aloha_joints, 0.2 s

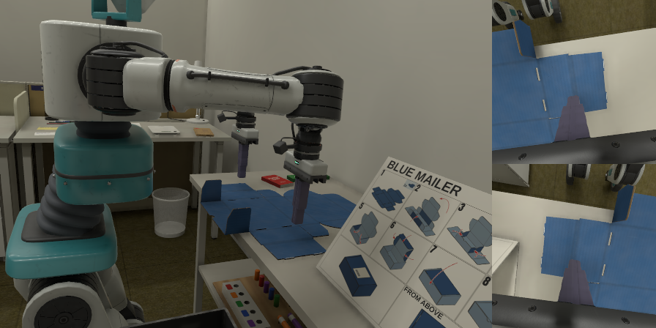R joints 90 26 -104 86 -88 75 -119, 499 -113 64, -1 1 -100, 1 100 1, 0. L joints 80 48 -90 89 85 -82 40, 505 272 65, 0 -2 -100, 1 100 -2, 0. Torso joints 356. Base. Camera -11 -870 447, 41 87 -27, 91 -40 8
[1.399, 0.838, -1.563, 1.550, 1.475, -1.440, 0.706, 0.00, 1.573, 0.448, -1.821, 1.497, -1.537, 1.316, -2.084, 0.00, 0.356, 0.000, 0.000, 0.000]

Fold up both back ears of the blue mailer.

[1.393, 0.719, -1.555, 1.324, 1.465, -1.440, 0.599, 0.00, 1.542, 0.377, -1.809, 1.282, -1.522, 1.323, -2.224, 0.00, 0.356, 0.000, 0.000, 0.000]
